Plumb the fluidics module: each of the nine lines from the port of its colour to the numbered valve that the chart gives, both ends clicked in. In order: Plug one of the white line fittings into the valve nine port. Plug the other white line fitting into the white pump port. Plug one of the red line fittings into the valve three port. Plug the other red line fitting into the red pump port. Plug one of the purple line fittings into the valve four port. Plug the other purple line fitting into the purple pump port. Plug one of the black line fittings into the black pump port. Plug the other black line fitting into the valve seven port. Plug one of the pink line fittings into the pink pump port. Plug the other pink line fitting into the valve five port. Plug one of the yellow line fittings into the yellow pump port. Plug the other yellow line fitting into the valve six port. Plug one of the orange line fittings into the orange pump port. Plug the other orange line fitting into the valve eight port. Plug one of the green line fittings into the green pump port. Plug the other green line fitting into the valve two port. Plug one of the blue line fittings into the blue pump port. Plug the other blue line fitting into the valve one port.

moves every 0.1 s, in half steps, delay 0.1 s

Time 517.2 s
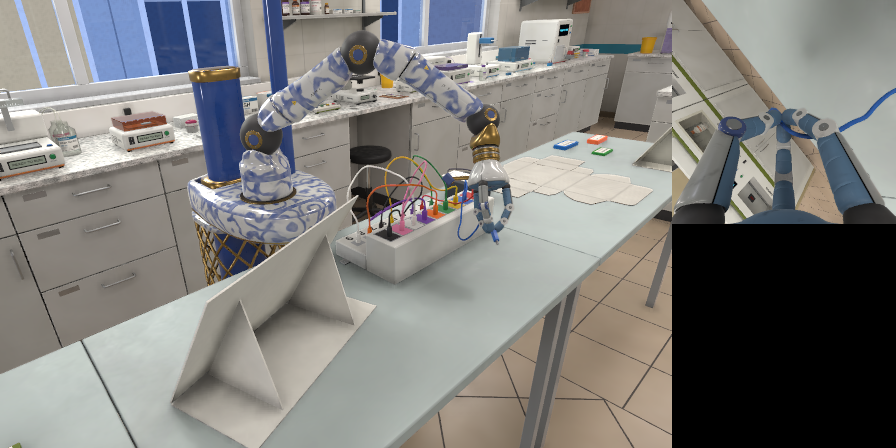C526 R582610474499584445563543564003t500488646i508501648m492504647e512519524

R496412589530564465500
R495418595531566468500
R494424601530568471500
R495428605530570473500
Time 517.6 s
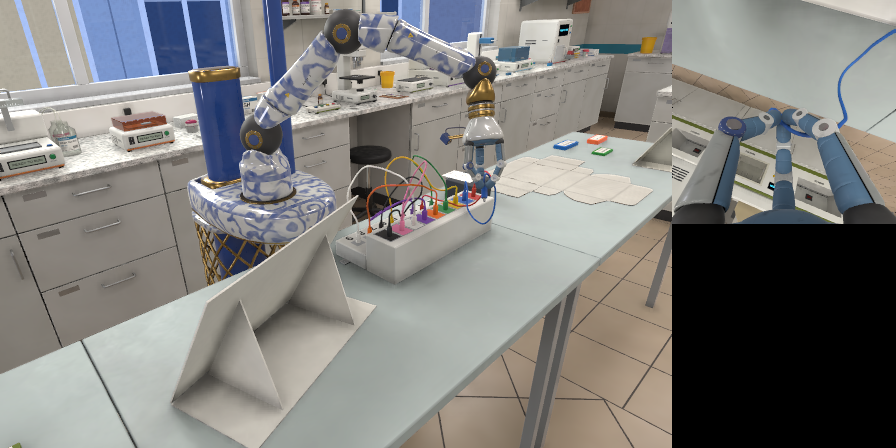C526 R581591493502593463594511532003t500488646i508501648m492504647e503509528

R494434611529570477500
R493440613526570483500
R494444617519572486500
R494450619513574486500
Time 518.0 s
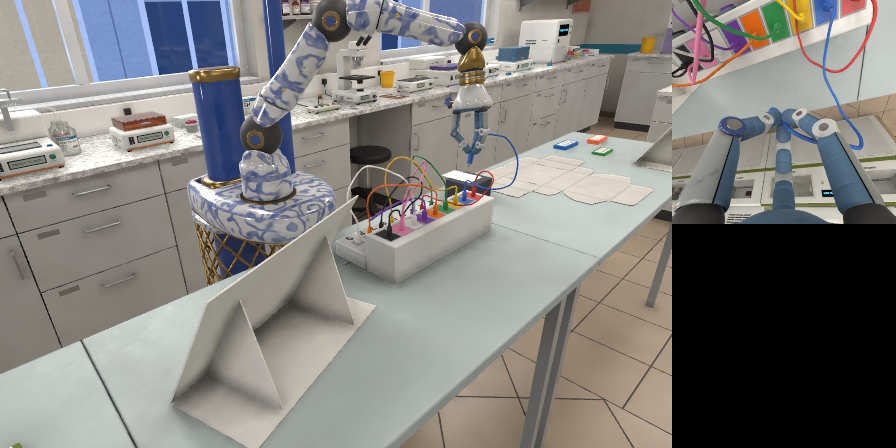C526 R580577516504598480598492482003t500488646i508501648m492504647e497503534

R493456625509574487500
R493464625506574489500
R493480625506572489500
R493498623506568489500
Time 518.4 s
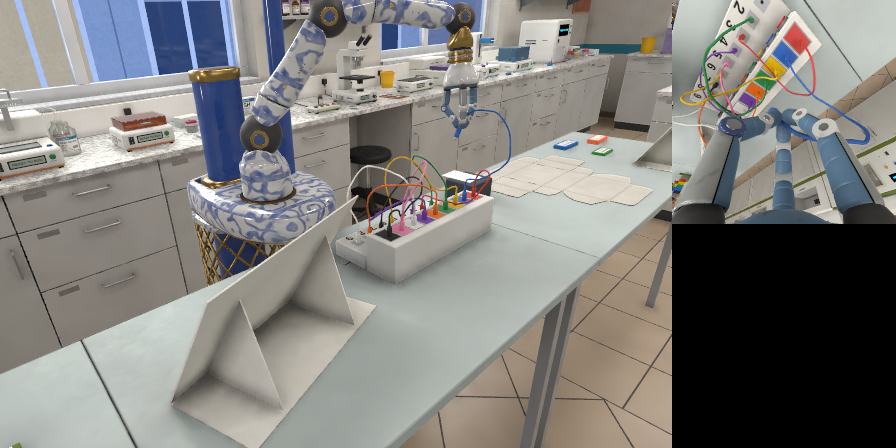C526 R579568542505599484574486434003t500488646i508501648m492504647e495501545

R492526617504558491500
R495554603503546495500
R496572579503528496500
R495576552502514498500
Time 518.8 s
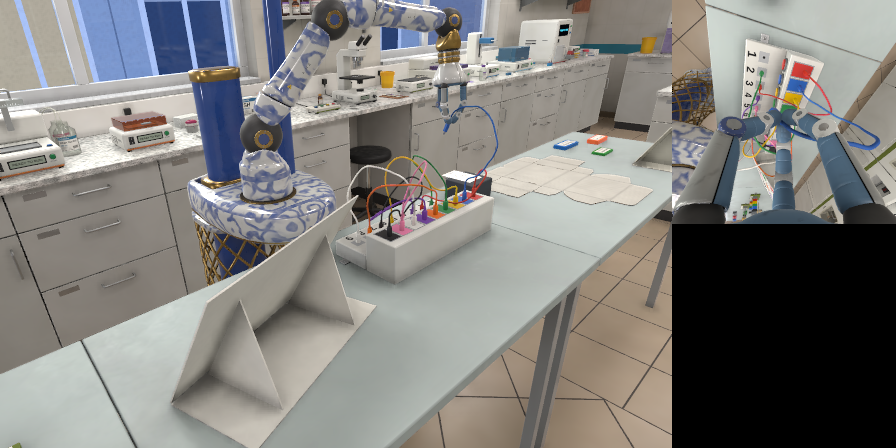C526 R578573566505599484539483410003t500488646i508501648m492504647e497504555

R496562530500506498500
R499546514
R499522504
R500506500
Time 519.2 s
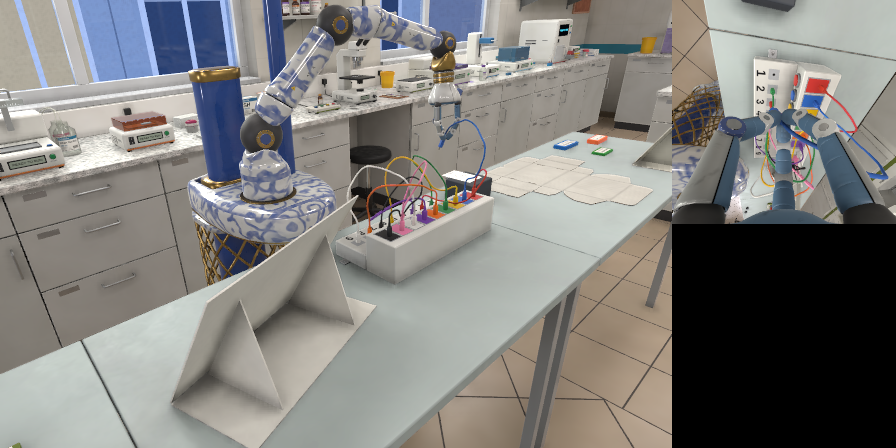C526 R578586574505599484533483407003t500488646i508501648m492504647e499507559

hold
hold
hold
R500512498502500498500
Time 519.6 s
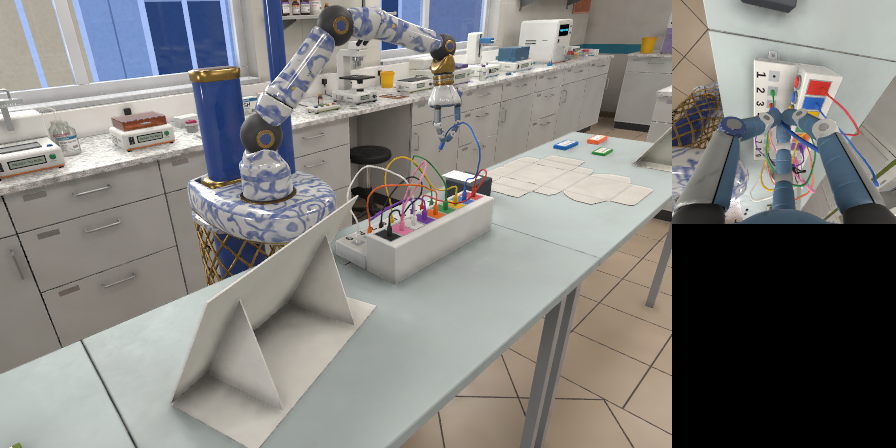C526 R578587574505599484533483407003t500488646i508501648m492504647e499507559

R500530498503500495500
R501552496502498490500
R501570496503498486500
R503580496503498484500
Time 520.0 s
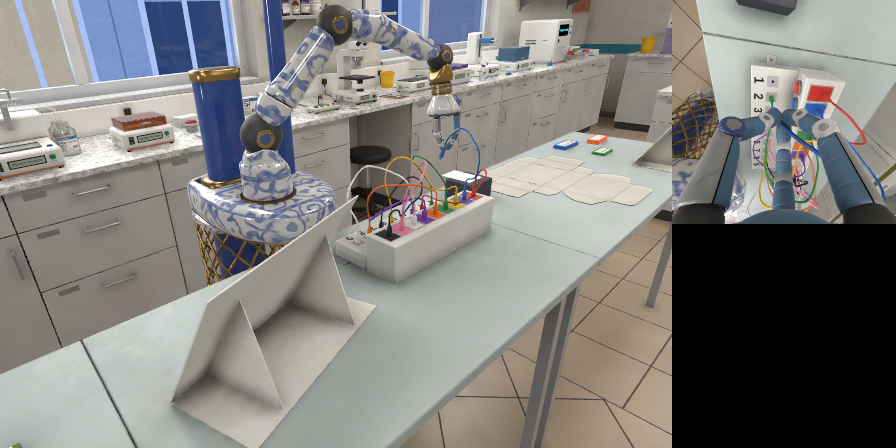C526 R578595573510598485533483407003t500488646i508501648m492504647e499506559

R503582495505500485500
R501580494505500485500
R501578494503498486500
R497570495502498490500
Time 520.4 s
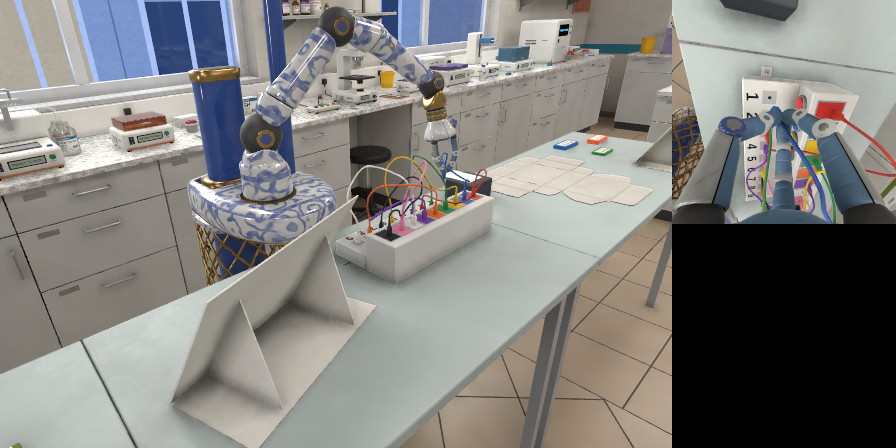C526 R579612572520597488531482407003t500488646i508501648m492504647e500507560

R495560495501500494500
R495542495501500496500
R496524497
R498510498
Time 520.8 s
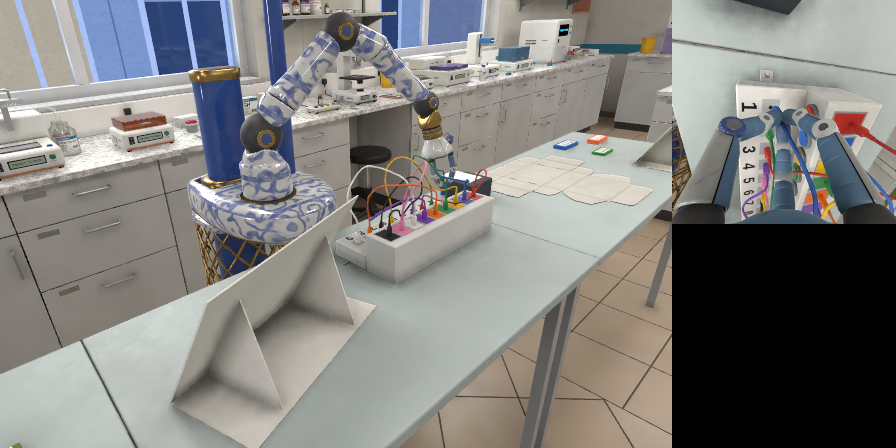C526 R578624571524596489531482407003t500488646i508501648m492504647e502510562

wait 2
R500500500
hold
R496504497
R493508496
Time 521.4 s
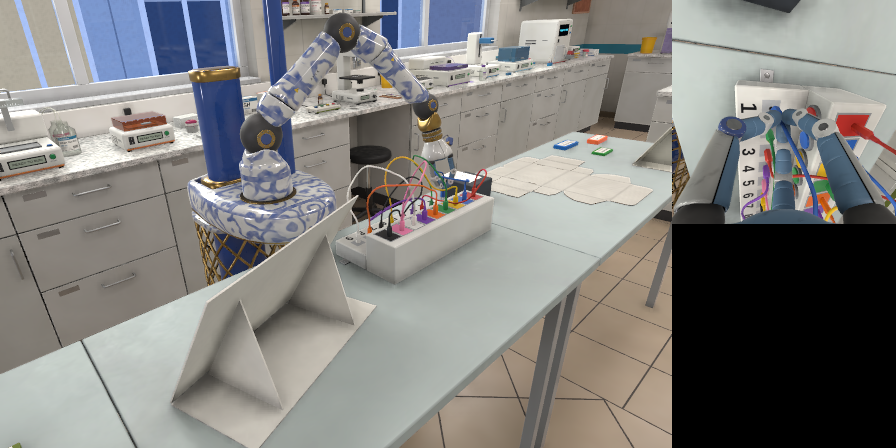C526 R578625571524596489531482407003t500488646i508501648m492504647e503511562

R491510496
R493508496
R496504497
R498502498
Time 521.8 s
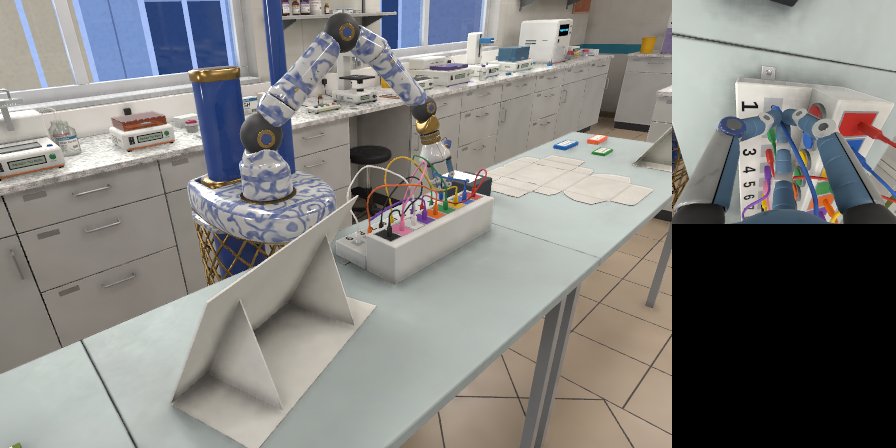C526 R577627571524596489531482407003t500488646i508501648m492504647e503511563

hold
hold
R500500500
R500502500
R498508498
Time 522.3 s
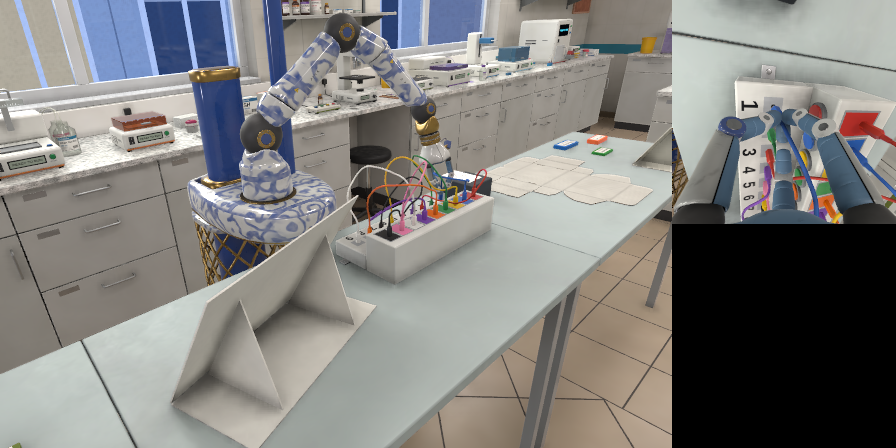C526 R576627570524596489531482407003t500488646i508501648m492504647e503511562

R497512495
R497510495
R498508498
R500506500498500508500
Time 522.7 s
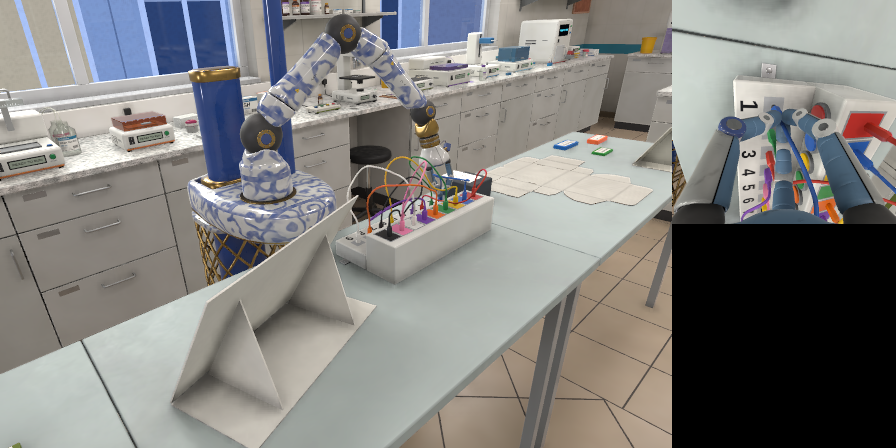C526 R576629570524596489531482407003t500488646i508501648m492504647e504512563

R502506502495502515500
R504508503492502521500
R503508505492502519500
R502506502495502513500
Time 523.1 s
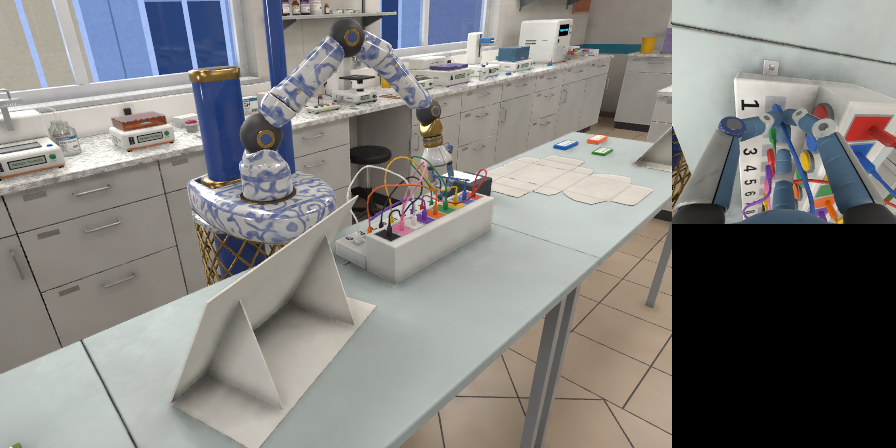C526 R576630570515598486532482407003t500489646i508501648m492504647e507515563

hold
hold
R500502502t500501500i493499497m505498498
R501502506t500508496i483494490m514492491
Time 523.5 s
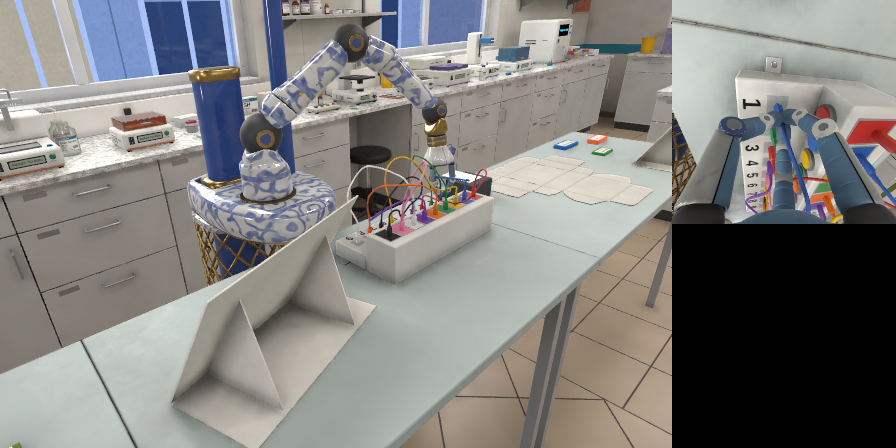C526 R576630570510598484532482407003t500489645i508501648m492504647e509518563

Rt500515492i475489482m523487483
Rt500518489i472487478m526485479
Rm526485480
Rt500517490
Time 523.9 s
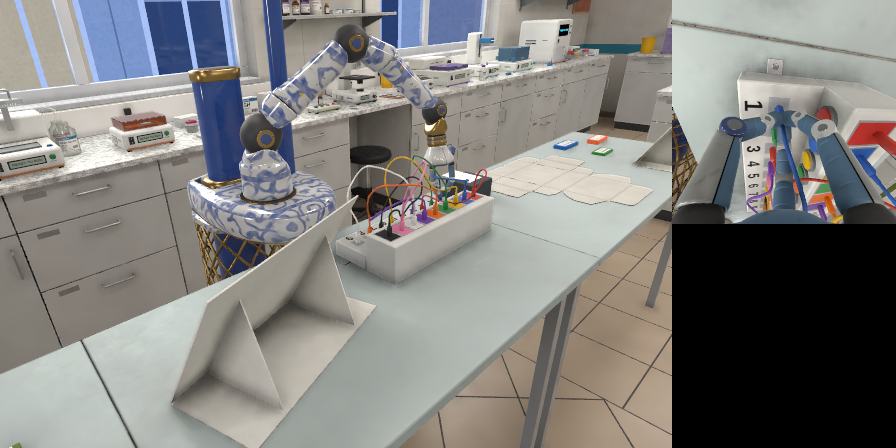C526 R576630571509598484532481407000t500490645i506501647m492505647e509518564

hold
hold
R502502500
R502504500
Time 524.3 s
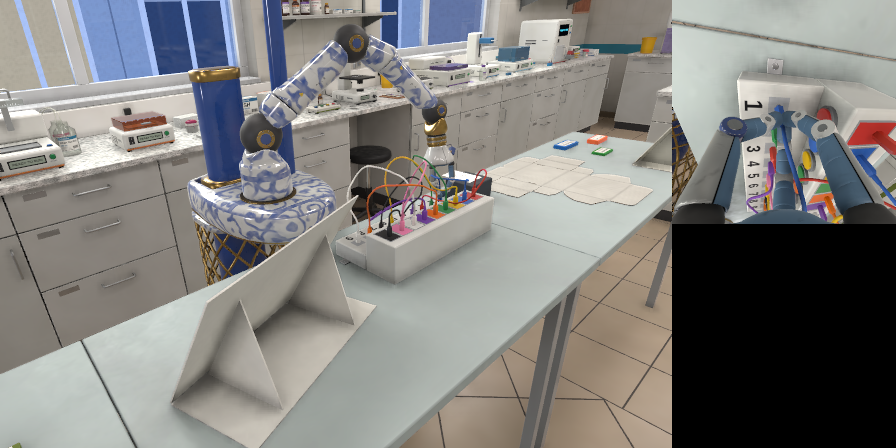C526 R576630571509598484532481407000t500491645i505501647m492505647e509518564

R502512500
R504518501
R502524500
R500524500
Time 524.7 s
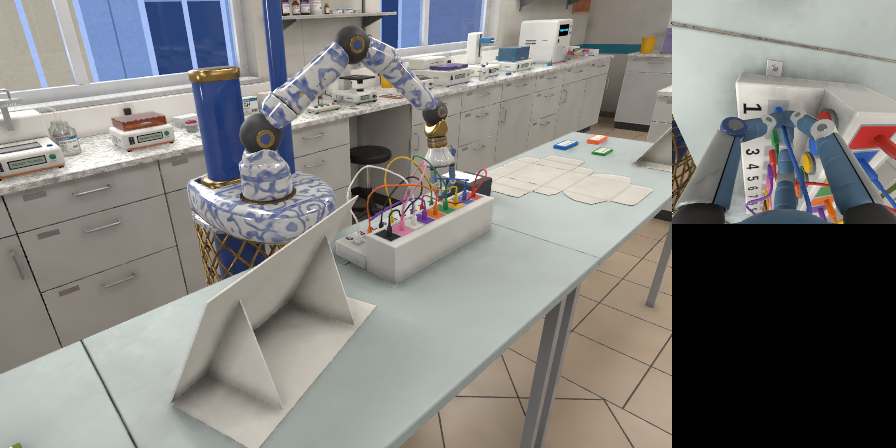C526 R577632571510598484532481407000t500492644i505499646m494508647e509519564

R500522500
hold
Rt500512493i479491485m514484487
Rt500512494i480492486m510485489
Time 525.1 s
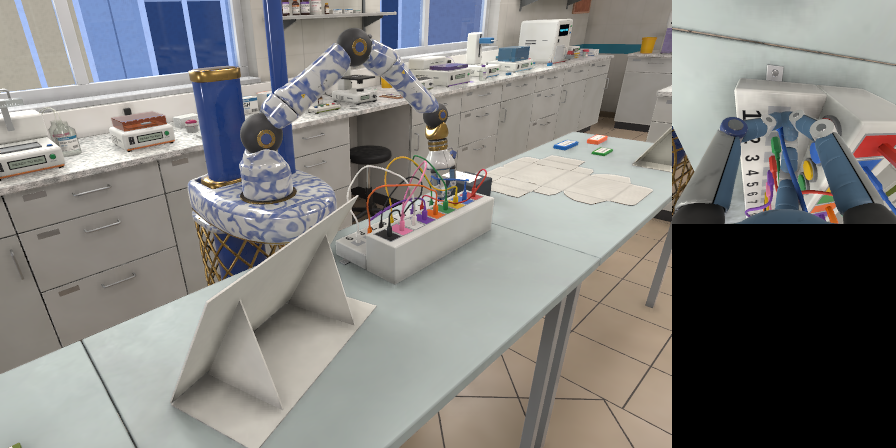C526 R578634572510598484532482407000t500492644i504498645m504508643e510520565

R495504497t500495502i500505501m494493504
R495498497
R495492497m495492503
Rt500504498i492502497m498490498
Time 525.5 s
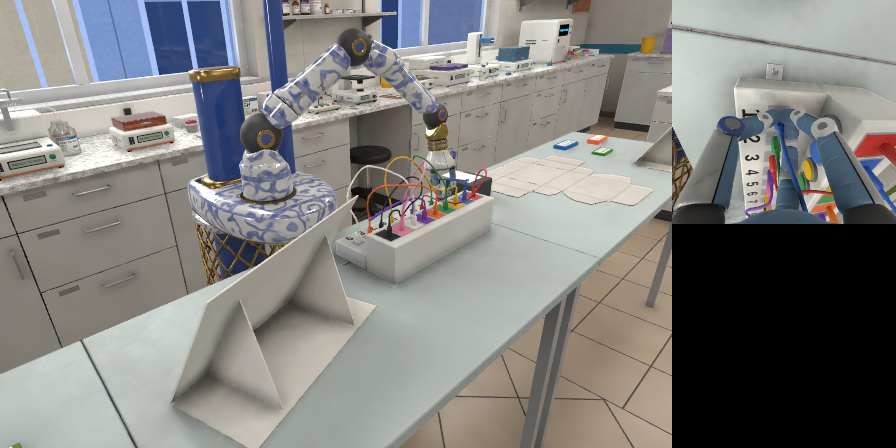C526 R577634571510598484532481407004t500486646i507498646m502509646e510520565

R496496499t500512494i483496490m509485490
Rt500518490i476491483m517481482
R496498499t500518490i476492483m518481482
Ri477493484m515483485
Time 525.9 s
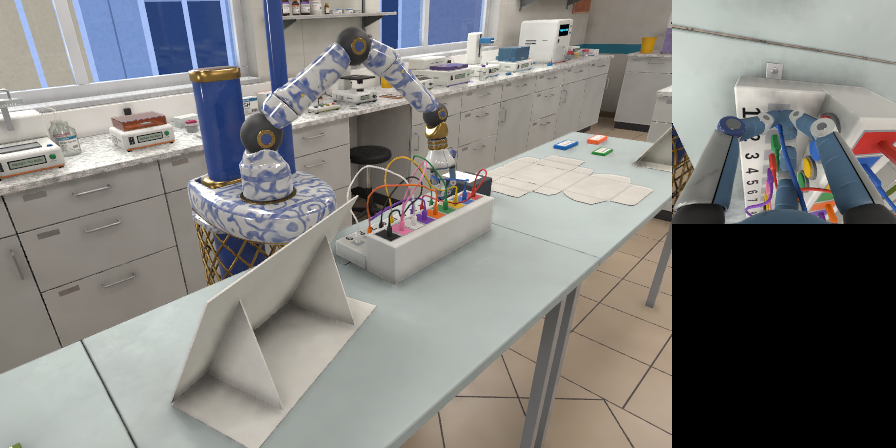C526 R577633571510598484532482407001t500488645i506497645m503506644e510520564

Rt500516491i477493485m514484486
R496498497
R496496497
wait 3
R496496499
R496494499
hold
Rt500512494i482496489m510486490
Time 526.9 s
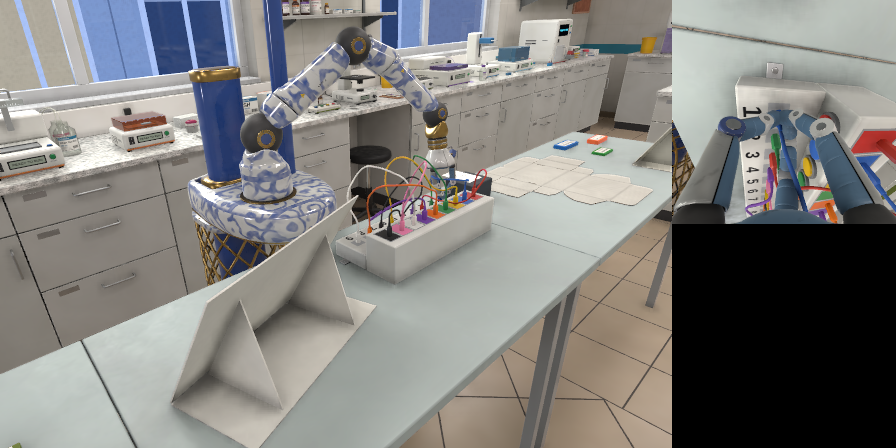C526 R577632571510598484532482407000t500489646i506497645m503506644e510519564

Rt500508496i487499493m505489494
Rt500504498i492502497m500492498
R498498498
R498496498
R498494500t500505498
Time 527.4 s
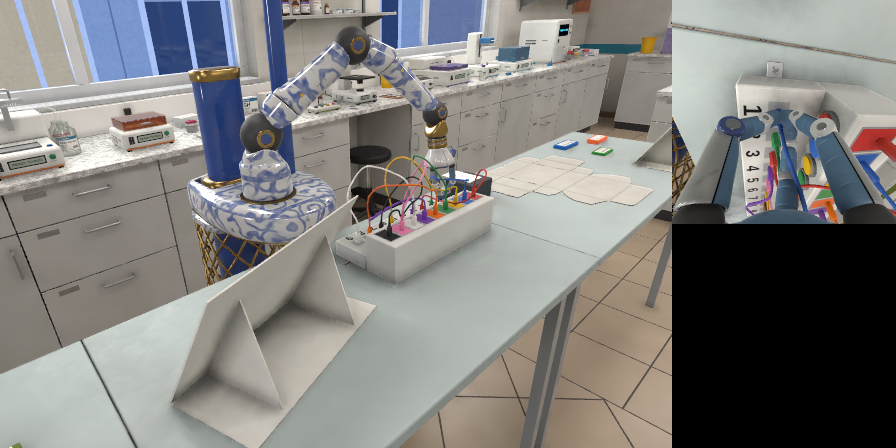C526 R577632571510598484532482407002t500487646i506497645m501507645e510519564

R498492500
R500492500i491501497
R500494500t500506497i490500496m504490496
Rt500507497i489500495m505489495
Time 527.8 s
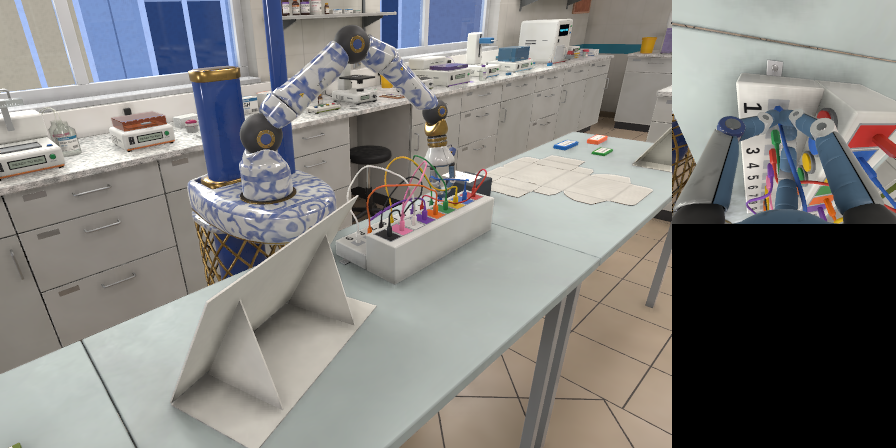C526 R577631571509598484532482407002t500487646i506497646m501507645e509518564

Rt500501500i497504501m497494501
Rt500504500i494503501m499493501
Rt500501501i501507501m493497501
Rt500501500i502506500m494497500
Ri502506500
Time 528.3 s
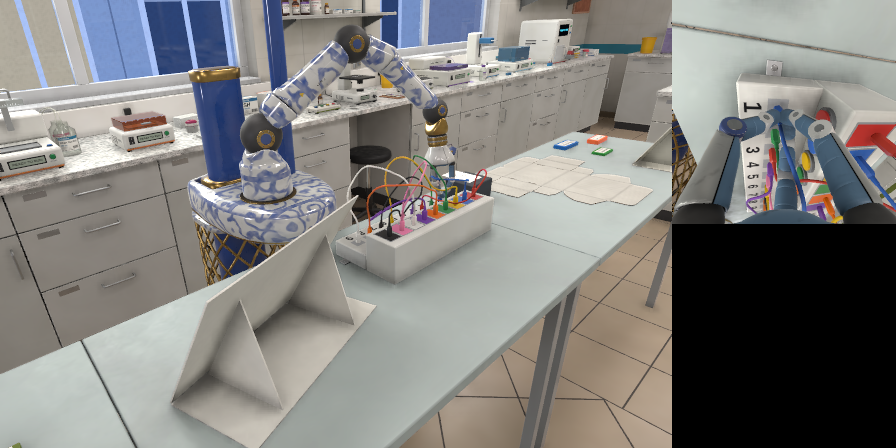C526 R577630571509598484532482407002t500487647i506499648m497507648e509518564

Ri500503499m498496498
Ri499501499m498494498
Rt500501499m498493497
Rt500502499m500491497
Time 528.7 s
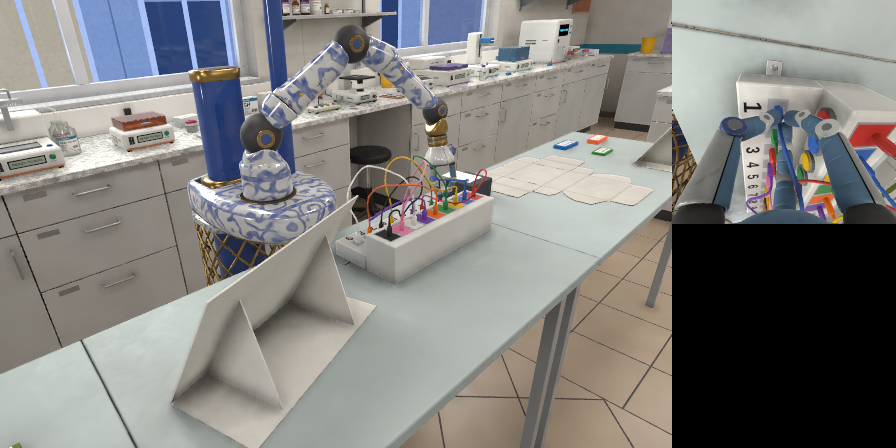C526 R577630571509598484532481407005t500488647i507504647m492506647e509518564

Rt500503498m501491497
Rm504491497
Rt500504498m504491498
Rt500505498m504493499
Rt500506498m504493499
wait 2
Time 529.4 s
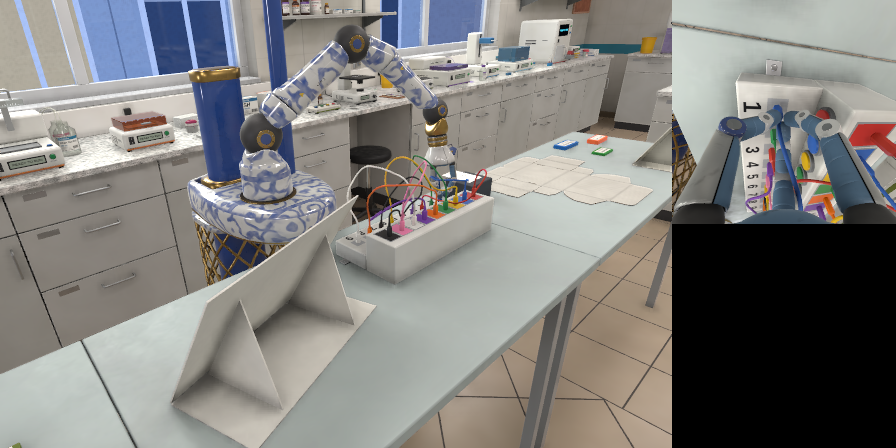C526 R577630571509598484532481407004t500488647i507504647m492504648e509518564

R500498500
R500494500
R498488498
R496482497
R496480497
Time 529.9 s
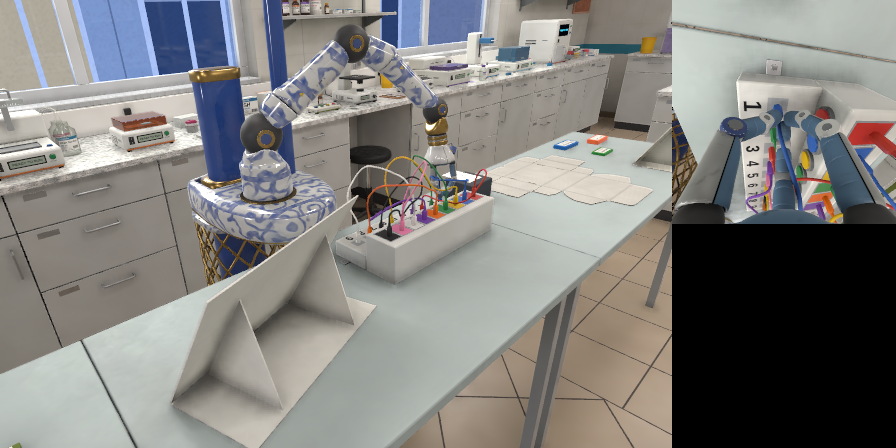C526 R577629571509598484532482407004t500488647i507504647m492504649e509518564

R496480497t500500499m498504499
R499482496m500503499
R498486498m501502498
Rt500501500m502499498
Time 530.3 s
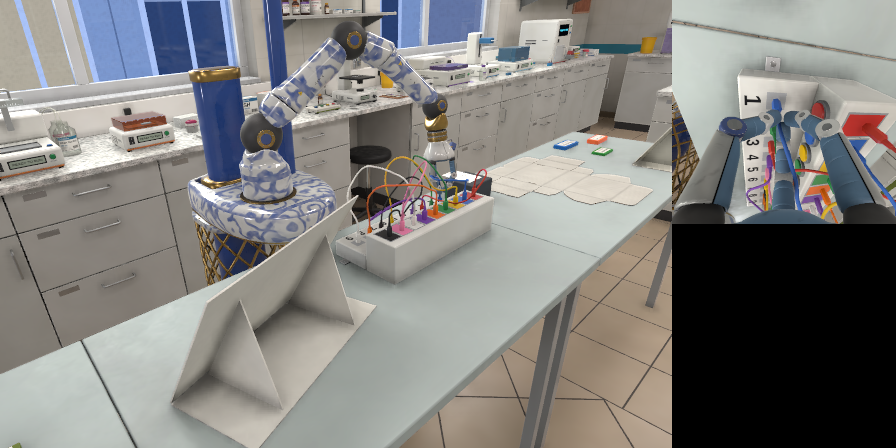C526 R576626570510598484532482407005t500488647i507504647m491505648e507516563

R500498500
hold
hold
R500506500500500502500
R500514502501500506500
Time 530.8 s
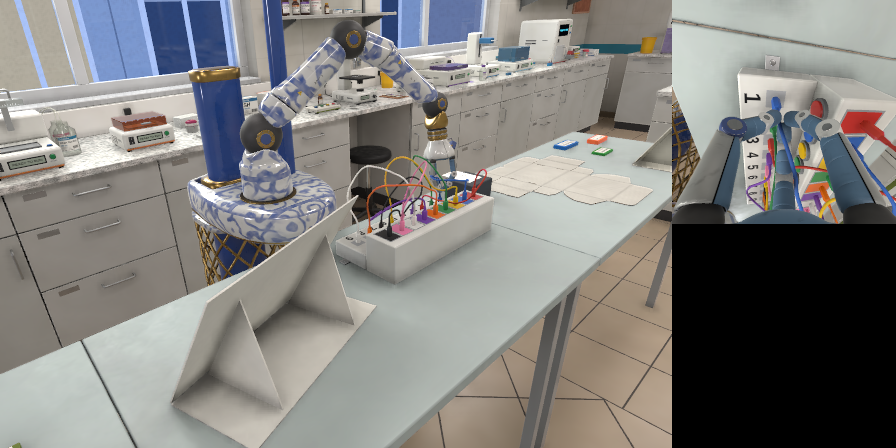C526 R576625570509598484532482407004t500488647i507504647m491505647e507515563

R500520502501500506500
R500526502499500506500
R500524502
R500522500
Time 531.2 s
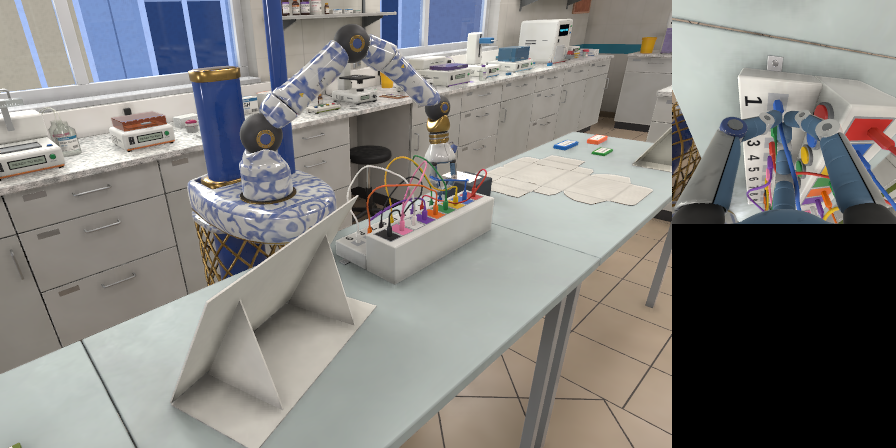C526 R576629571506598484533483407003t500489646i507504647m492505647e509518563

R500514498t500499500m501498500
Rm503496499
R498502500m504494499
Rm505493498
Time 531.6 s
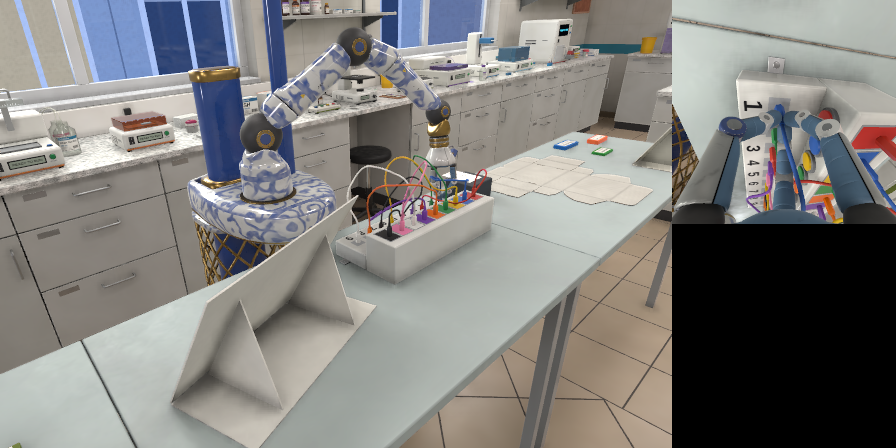C526 R576631571505598483533483407004t500488646i507504647m492505647e511520563

Ri498498500m501499499
Ri496497500
R500500500
R500500500t500505498i494497496m508495496
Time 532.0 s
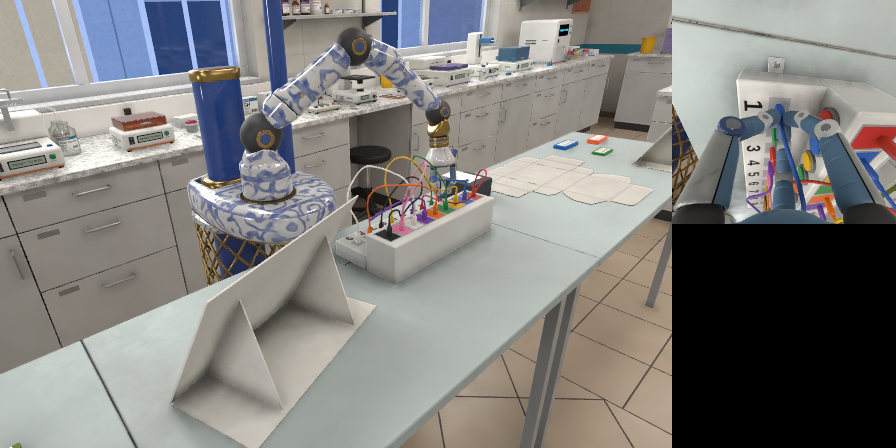C526 R576631571505598484533483407004t500487647i506504647m493504647e510520564

Rt500513493i485491488m518489488
Rt500516491i481489485m521488485
Rm520488486
Rt500515492i483490487
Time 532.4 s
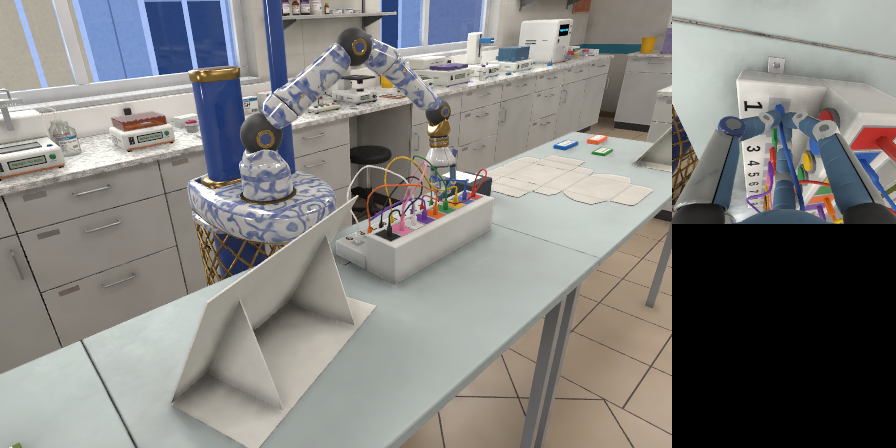C526 R576631571505598484533483407000t500488646i504503646m495504646e511520564

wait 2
R500502498
R500504498
R500508498t500516492i482489486m520487485
R500514498t500518491i480488484m522485483
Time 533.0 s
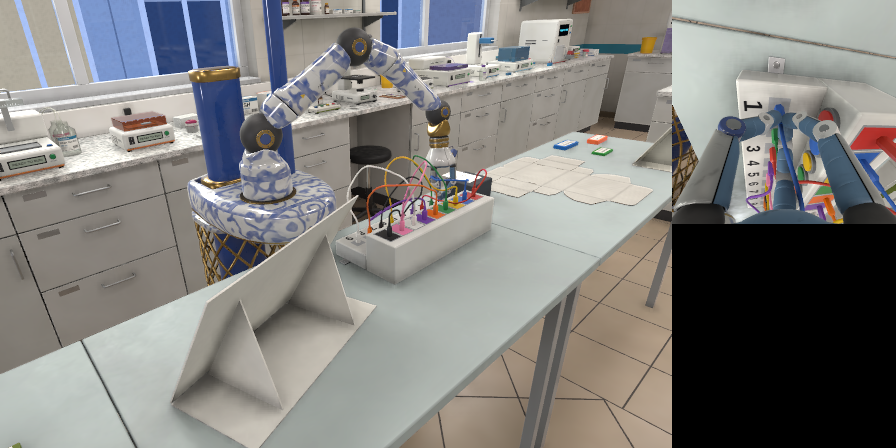C526 R576632571505598484533483407000t500488646i504503646m495505646e511520563

R500520498t500519489i478486481m524484480
R500524498t500520488i477485480m525483478
Rt500519489m525482478
hold
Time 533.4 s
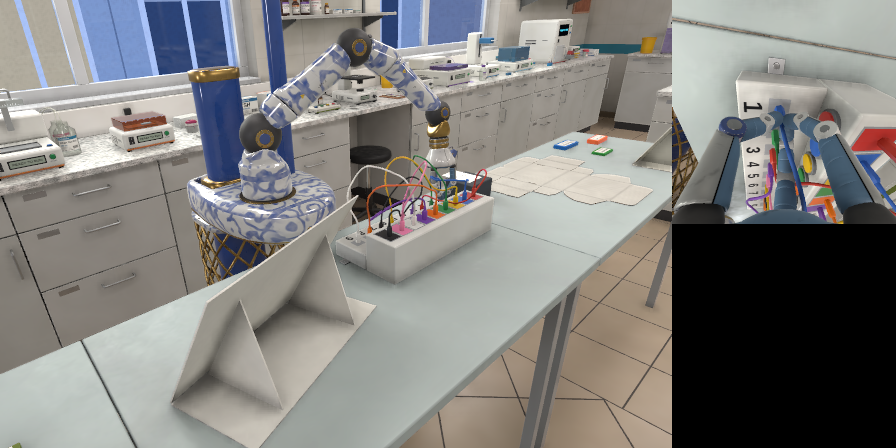C526 R576632571506599484533483407000t500490645i504504645m496507647e511520564

hold
R501506496t500517491i478485482m524482480
R501494496t500516492i479486483m523482481
R500492498
Rt500516491i480487484m522483482
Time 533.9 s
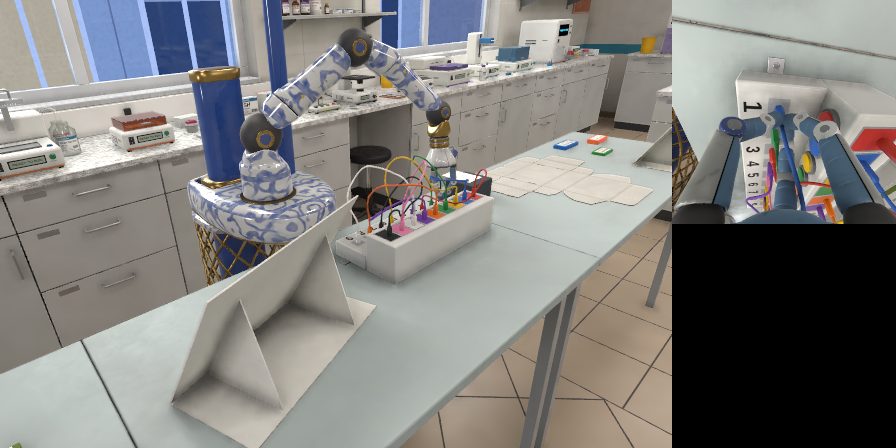C526 R576632570505599484533483407000t500490645i504504646m496507647e511520563

hold
Rm521484482
Rt500516491i481488484
Rt500506496i492494492m509491490
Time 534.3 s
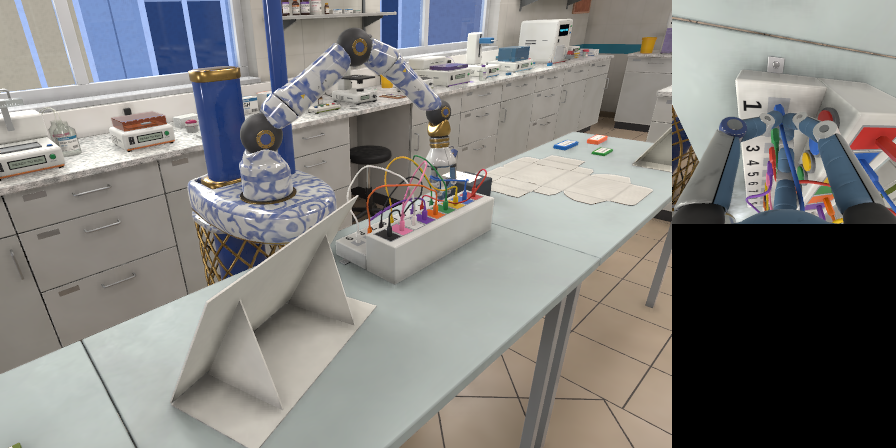C526 R576631570505599483533483407000t500489646i504503646m496506647e511520563

Rt500486500i513506499m487503498
Rt500474501i528515501m472512500
Rt500473501i531518503m468515502
R498500500t500483501i521512502m478512502
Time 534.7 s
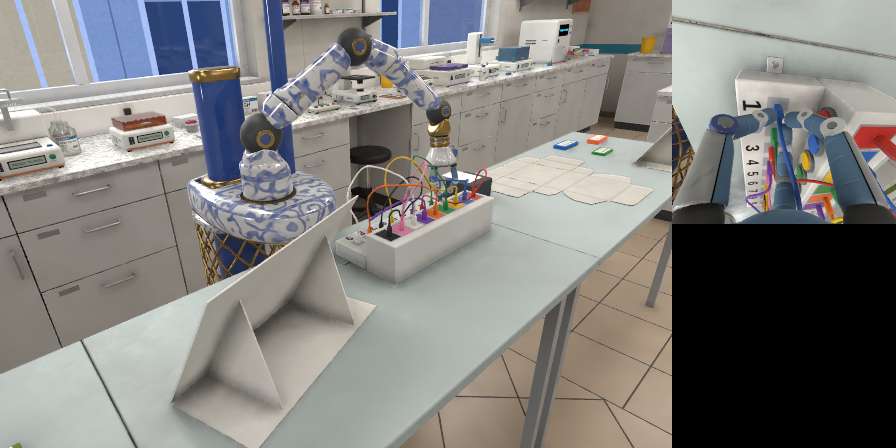C526 R577631570505598483533483407020t500477646i513508645m487508645e511520563

Rt500494500i509505500m490506500
Rm495503500
Rt500501500
Rm500500499
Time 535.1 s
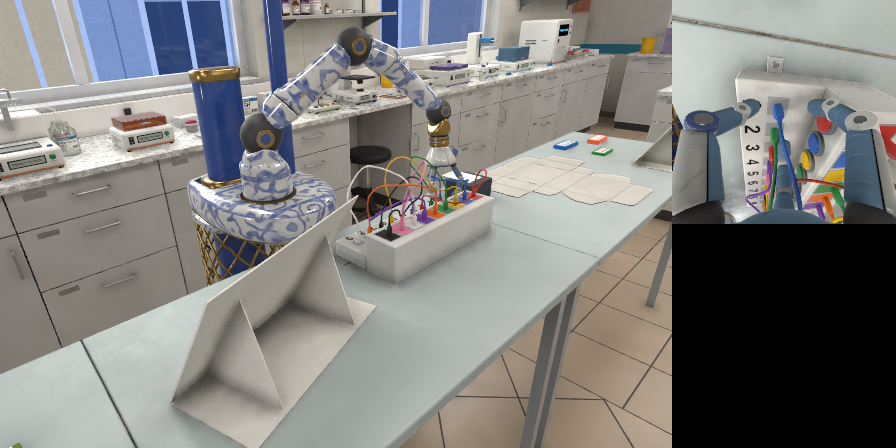C526 R576631570505598483533483407063t500460647i534519647m466520647e510520563

Rm501499500
R497498504
R496496509
R494488519
R491478525
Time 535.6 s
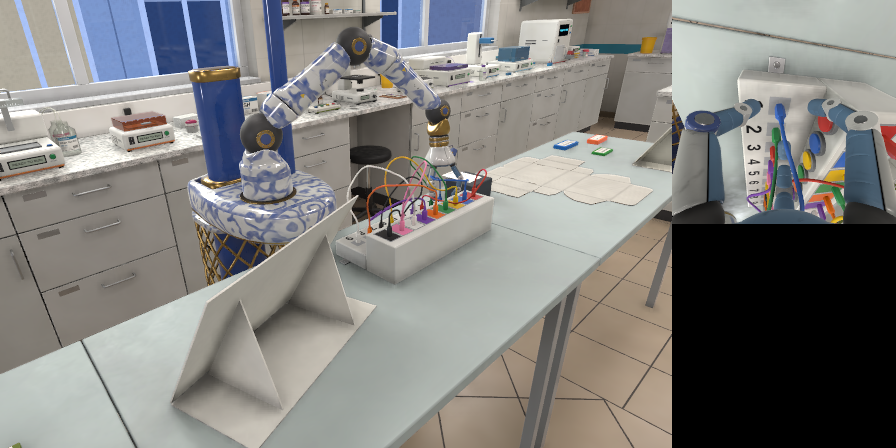C526 R576631571505598483533483407063t500461647i534520647m466521647e510520564

R489458526
R489438524m500496499
R492414517
R496400507m500499500
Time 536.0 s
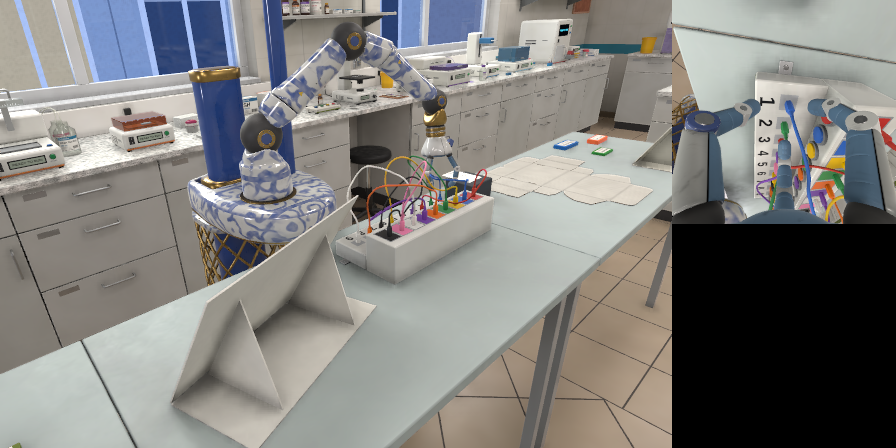C526 R574622576506598484533483407062t500461647i534520647m466520647e506516565

R500390502m500501500
R498386500
R500384500
R500382500
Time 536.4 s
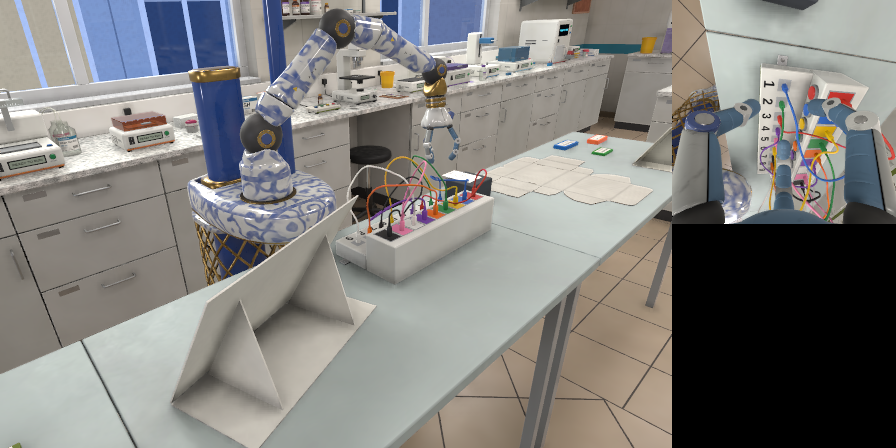C526 R574600577506598484533483407062t500461647i534520647m466519646e499508562

R500382500
R500386500
R500398500
R500414500
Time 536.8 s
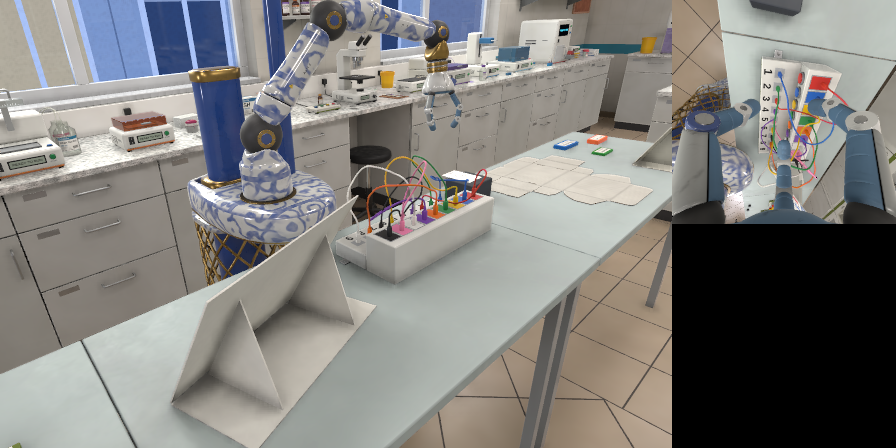C526 R574575578506599484533483407062t500461647i534520647m466520646e494503560

R500438500
R500460498
R500480498
hold
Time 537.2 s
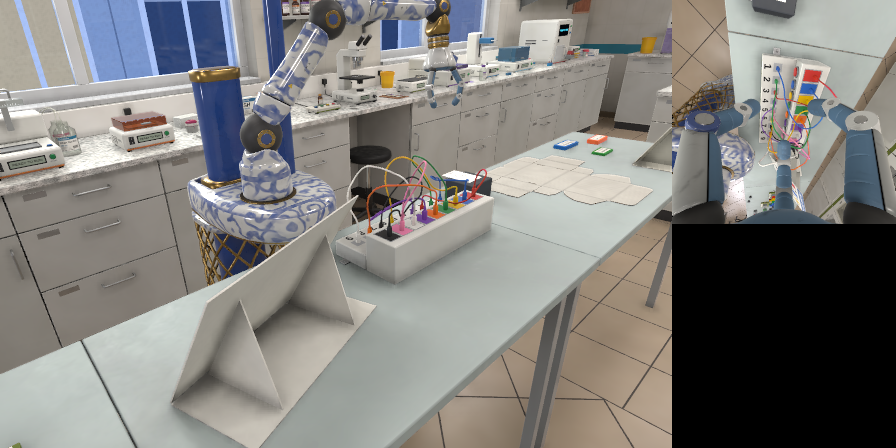C526 R574561578505598484533483407062t500461647i534520647m466520646e494503560

hold
hold
hold
hold
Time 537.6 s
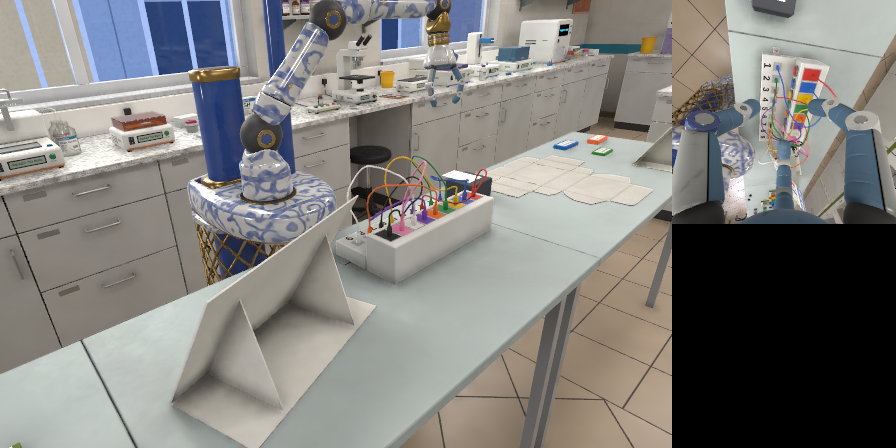C526 R574560578505598483533483407062t500461647i534520647m466520646e494503560

hold
R500500500
hold
hold
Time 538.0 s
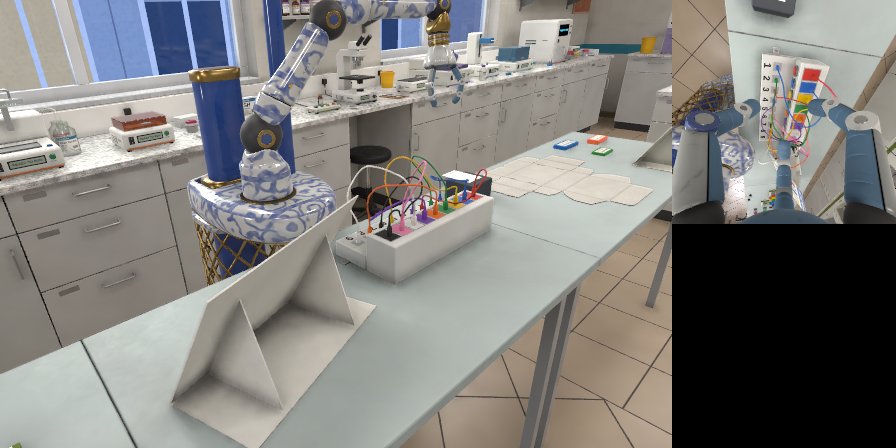C526 R574560578505598483533483407062t500461647i534520647m466520646e494503560

done
